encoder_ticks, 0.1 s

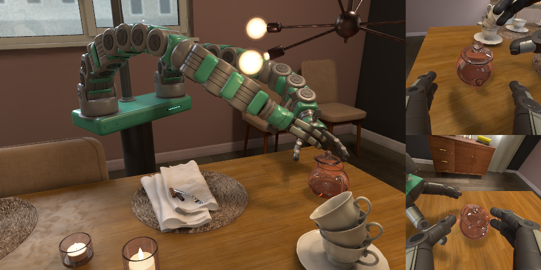R joints 14 22 -9 12 70 12 -9, 968 -76 157, 65 51 -56, 72 -64 25, 60, tips 0 -39 145, 12 38 146, -12 38 146. L joints -23 27 16 7 63 17 -4, 968 2 78, 57 -65 -50, -75 -66 0, 126, tips 0 75 145, 12 -74 147, -12 -74 147. Camera 1269 -859 467, -64 69 -34, 74 67 -3
2202,2297,1948,2179,2843,2183,1945,60,0,-39,145,12,38,146,-12,38,146,1791,2354,2230,2133,2764,2238,2001,126,0,75,145,12,-74,147,-12,-74,147

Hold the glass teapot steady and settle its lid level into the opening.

2201,2300,1948,2176,2839,2181,1950,61,0,-40,146,12,38,146,-12,38,146,1787,2356,2231,2132,2771,2237,1999,126,0,75,145,12,-74,147,-12,-74,147
